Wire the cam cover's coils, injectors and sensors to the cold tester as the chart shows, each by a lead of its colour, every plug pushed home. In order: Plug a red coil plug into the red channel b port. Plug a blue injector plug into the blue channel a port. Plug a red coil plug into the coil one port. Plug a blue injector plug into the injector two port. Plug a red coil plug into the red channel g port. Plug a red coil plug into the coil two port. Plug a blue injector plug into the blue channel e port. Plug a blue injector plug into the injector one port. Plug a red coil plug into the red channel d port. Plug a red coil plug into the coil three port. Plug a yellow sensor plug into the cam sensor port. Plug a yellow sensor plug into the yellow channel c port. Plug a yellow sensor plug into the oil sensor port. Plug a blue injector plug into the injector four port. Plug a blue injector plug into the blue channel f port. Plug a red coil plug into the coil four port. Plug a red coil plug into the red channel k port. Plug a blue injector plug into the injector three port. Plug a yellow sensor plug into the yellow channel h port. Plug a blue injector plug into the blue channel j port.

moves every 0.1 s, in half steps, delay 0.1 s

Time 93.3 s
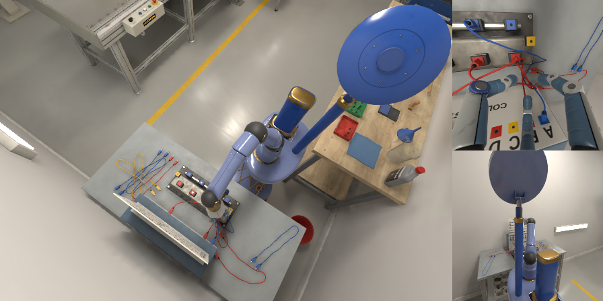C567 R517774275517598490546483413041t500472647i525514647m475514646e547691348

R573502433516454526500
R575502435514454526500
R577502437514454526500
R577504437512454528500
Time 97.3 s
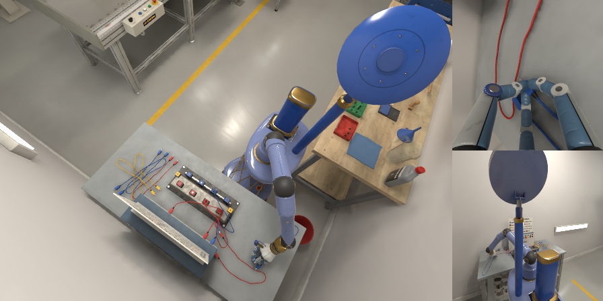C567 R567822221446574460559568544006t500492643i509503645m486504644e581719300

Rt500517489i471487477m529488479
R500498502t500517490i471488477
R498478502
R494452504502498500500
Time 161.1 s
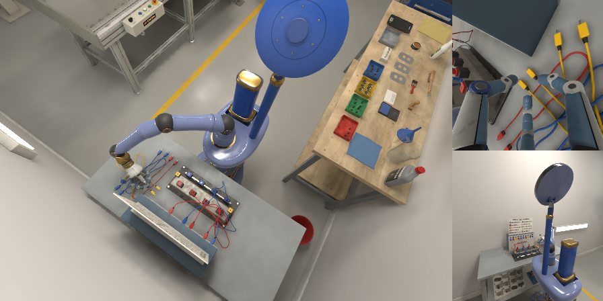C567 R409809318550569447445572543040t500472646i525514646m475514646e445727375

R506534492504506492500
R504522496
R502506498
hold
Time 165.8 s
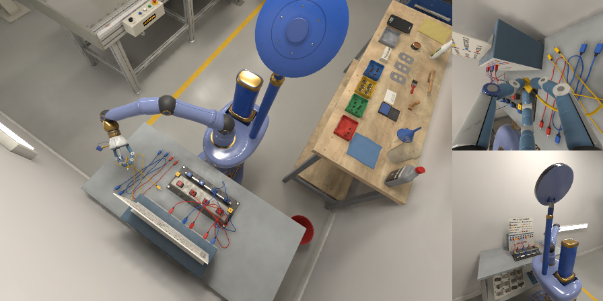C567 R390768339533548419489587547012t500486646i513507647m487507647e447716394

R459424560482532490500
R463424556482532492500
R467422550482532494500
R473420546480532496500
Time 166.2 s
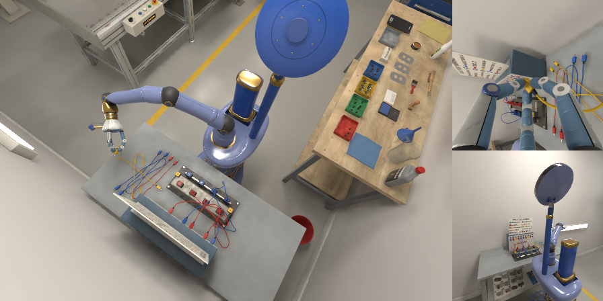C567 R381751351514535407505593536012t500486646i513507647m487507647e450712404

R477418544480530496500
R481418542480530496500
R486416538480532498500
R490408534480530500500
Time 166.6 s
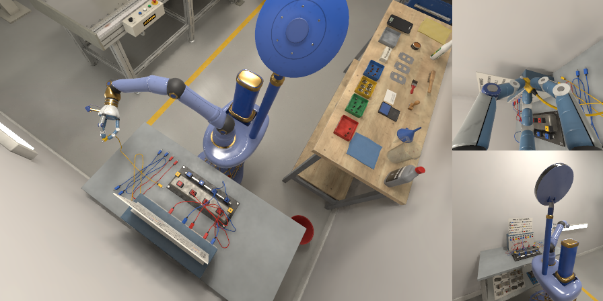C567 R376732360493521402514597520012t500486646i513507647m487507647e457704410

R492404530478528502500
R492400524478526504500
R494396522480524504500
R496394518482522504500
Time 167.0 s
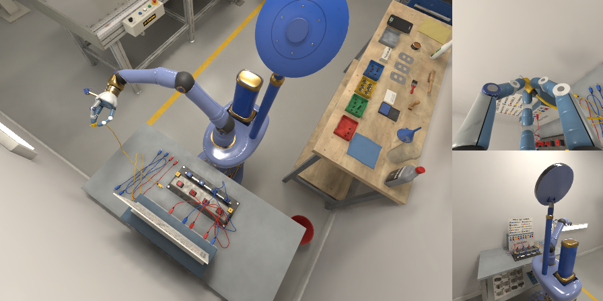C567 R373710366473506404515599501012t500486646i513507647m487507647e468695412

R496396514482520504500
R498396510482518506500
R498394510482516508500
R498392508484514508500
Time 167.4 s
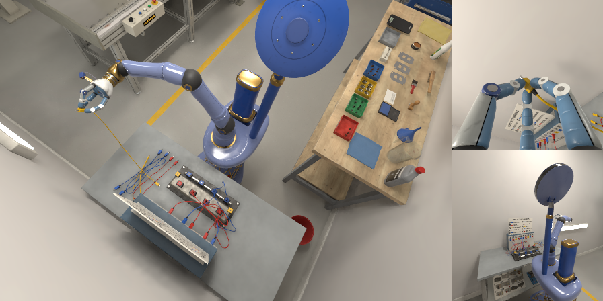C567 R372687369459492409511599487013t500486646i512507647m487507647e476689411

R498394506484514508500
R500394504484512508500
R502394502484512508500
R500400502486510508500
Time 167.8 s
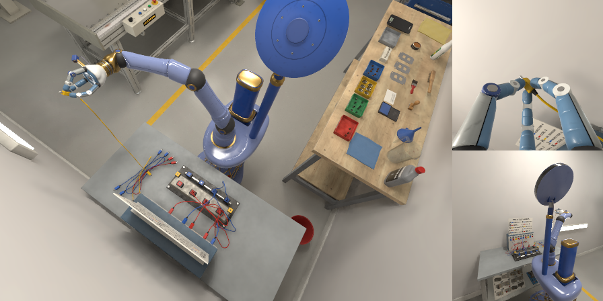C567 R372663370452480415504597475013t500486646i512507647m487507647e480686409

R500406502488510508500
R498420500490508508500
R500432500490506506500
R500448500492506504500
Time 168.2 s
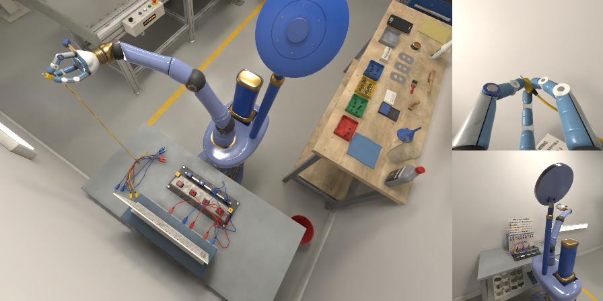C567 R372644371448471419497595468013t500486646i512507647m487507647e480686408

R502460500494504504500
R502478500
hold
hold
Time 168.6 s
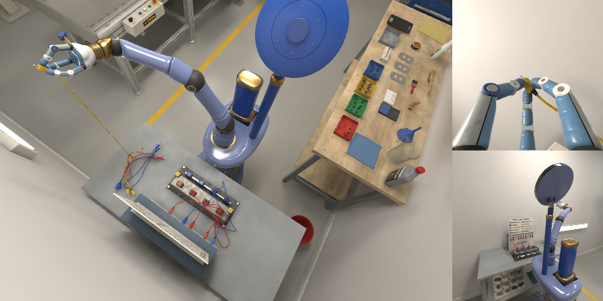C567 R372637371447467422495593465013t500486646i512507647m487507647e480686408

hold
hold
hold
hold
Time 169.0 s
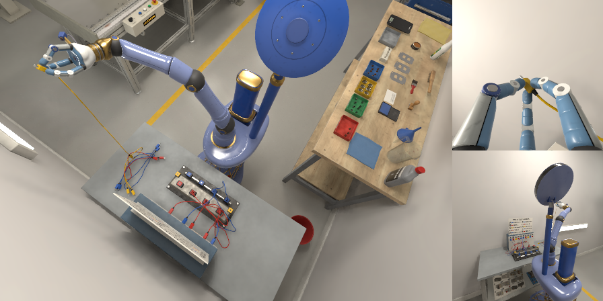C567 R372637371447467422495593464013t500486646i512507647m487507647e480686408

hold
R524502486
R550506475
R568508465
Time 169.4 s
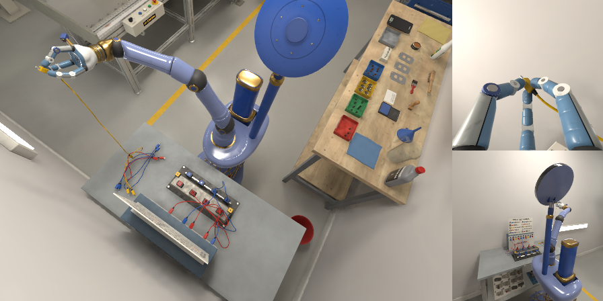C567 R375638369447467422495593464013t500486646i512507647m487507647e482685407

R570512465
R568514463
R568512463
R568514461
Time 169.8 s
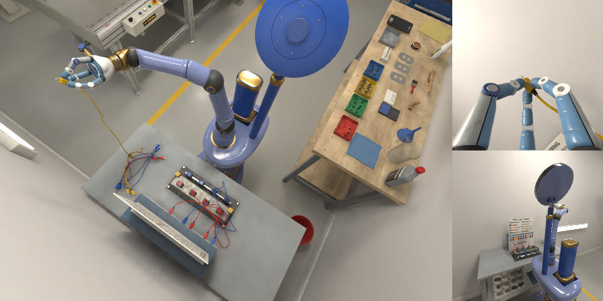C567 R391641361447466422494593464013t500486646i512507647m487507647e500678401

R568516461
R568516461
R566516463
R558518467
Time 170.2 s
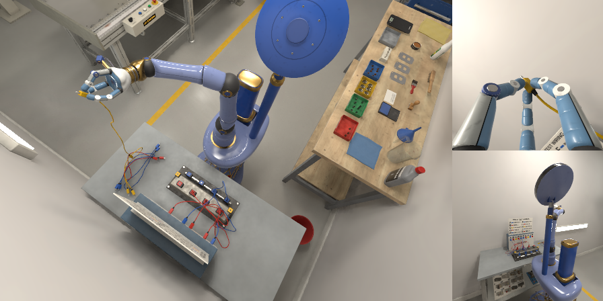C567 R406644353447467422494593464013t500486646i512507647m487507647e517676396

R546516473
R524508486
R506502496
hold
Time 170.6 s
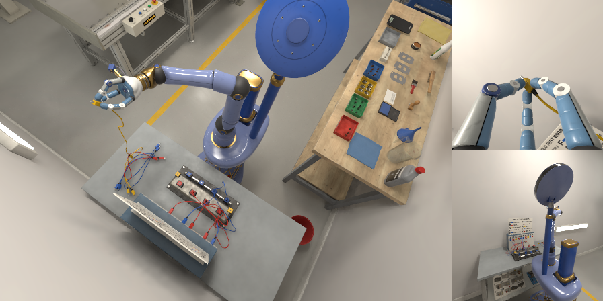C567 R414647348447467422494593464013t500486646i512507647m487507647e527676394

hold
hold
hold
hold
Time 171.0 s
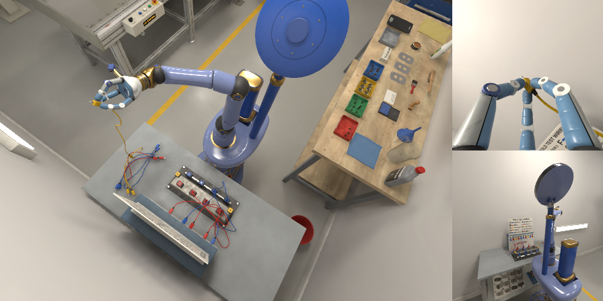C567 R414647348447467422495593464013t500486646i512507647m487507647e527676394

hold
hold
hold
hold
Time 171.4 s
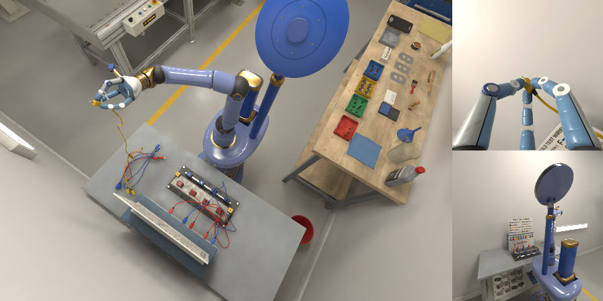C567 R414647348447467422495593464013t500486646i512507647m487507647e527676394

R502498504
R510492526502504496500
R517488552504510492500
R527486572504514490500e538506484
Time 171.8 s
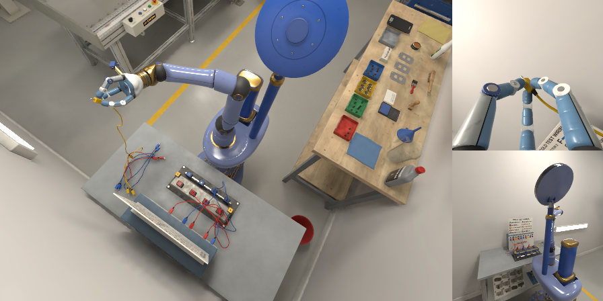C567 R415646352445469423496594465013t500486646i512507647m487507647e528676394

R531488584506518488500e542508481
R533492592506522486500e542510481
R537496594504524486500e540512478
R537502594502526486500e538512476
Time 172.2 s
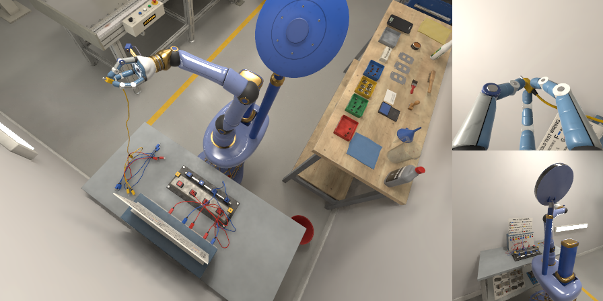C567 R421645371432478431500595469013t500486646i512507647m487507647e537678390

R535506592502530484500
R535510592502532484500
R537514592500532486500
R537520590500534488500e522514466
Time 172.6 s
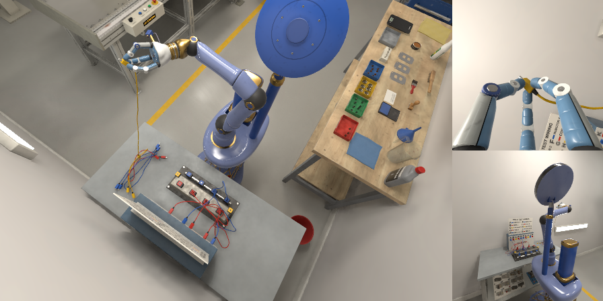C567 R429647392416487448503595470013t500486646i513507647m487507647e545681385

R535522588498536488500e518514462
R533524584498536486500e514514464
R533528582496536486500e510514466
R533530580496536488500e506514464
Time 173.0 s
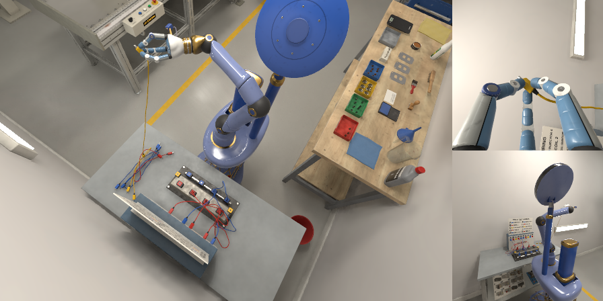C567 R436653412404494472504594467013t500486646i513507647m487508647e550684378

R531532576496538490500e502512464
R529534576494538492500e498510464
R529534574494538492500e492510464
R527536572494538492500
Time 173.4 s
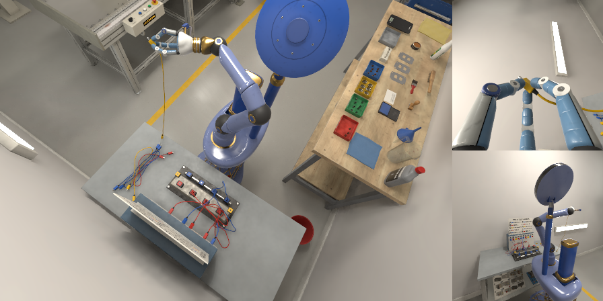C567 R443660430400500499500593462013t500486646i513507647m487508647e551687370

R525536568494538492500
R525538568492538492500
R525540568492538494500
R523540566494538496500e472504472
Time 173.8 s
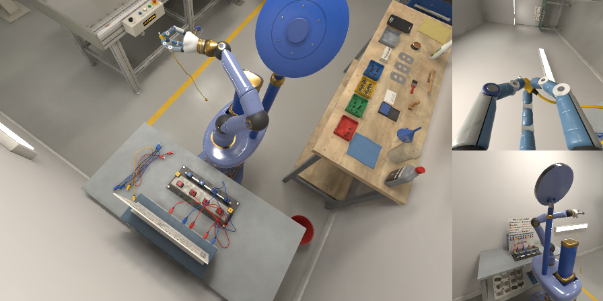C567 R449668446404506527494591458013t500486646i513507647m487508647e548688364

R521542564494538496500
R519542564492538496500
R519542564492538496500
R519542562492538498500
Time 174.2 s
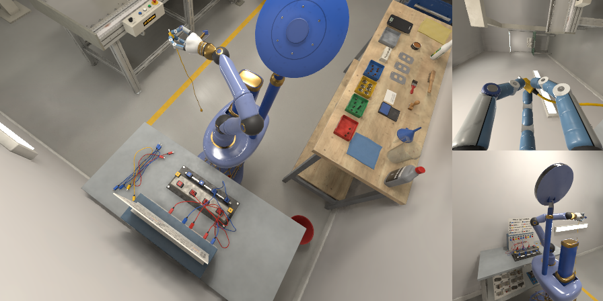C567 R454678462415510552484589457013t500486646i513507647m487508647e543689359

R517542558492536498500
R515536550494530500500
R512530540496524500500
R506516522498516500500
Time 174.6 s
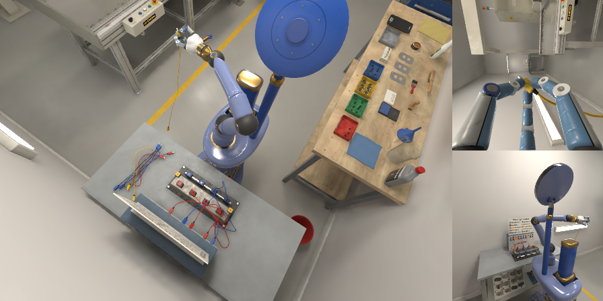C567 R458686474430513570474587457013t500486646i513507647m487508647e537688358

hold
hold
R500500500
hold
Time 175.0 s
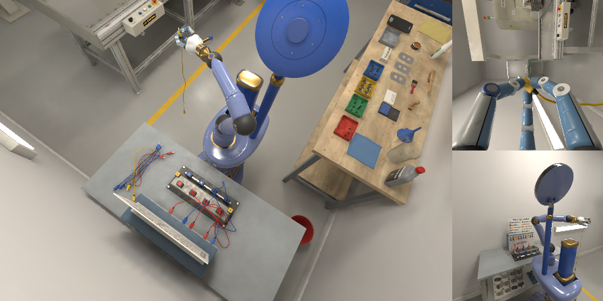C567 R459687476433514573472586458013t500486646i513507647m487508647e535687357

hold
R498500500
hold
R498500500
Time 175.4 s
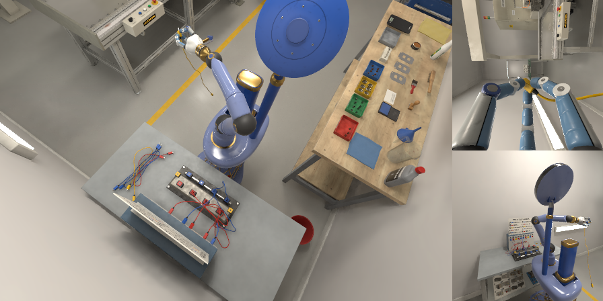C567 R459687476433514573472586458013t500486646i513507647m487508647e535687358

hold
hold
R500500500
hold
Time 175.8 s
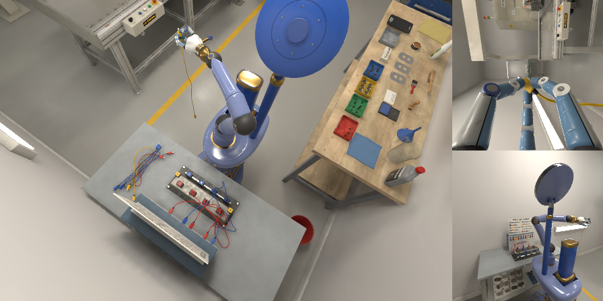C567 R459687476433514573472586458013t500486646i513507647m487508647e535687358

hold
hold
hold
hold
